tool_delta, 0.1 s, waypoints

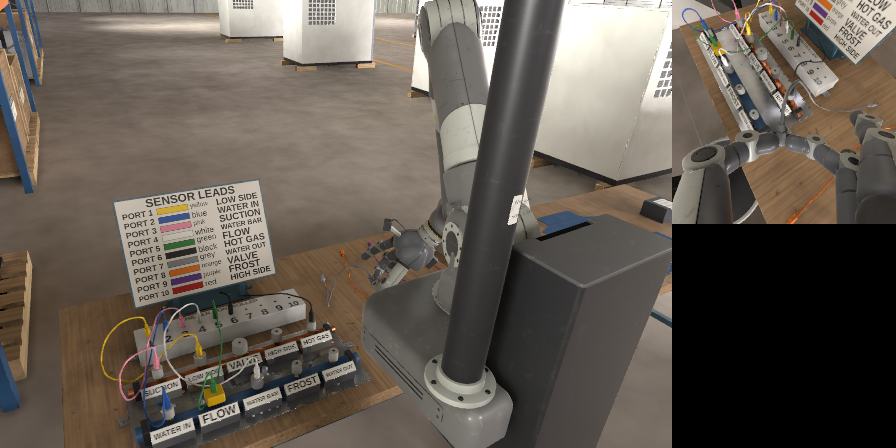R 118 663 997, -64 77 7, 10 -1 99, 6, tips 0 -18 158, 30 95 177, 0 11 160, -30 95 177. Base. Camera 898, 1 45 89, 100 -3 0

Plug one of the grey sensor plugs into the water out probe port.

R513454561496519506494t500517489i500499500m500474481r500500500 B500500500
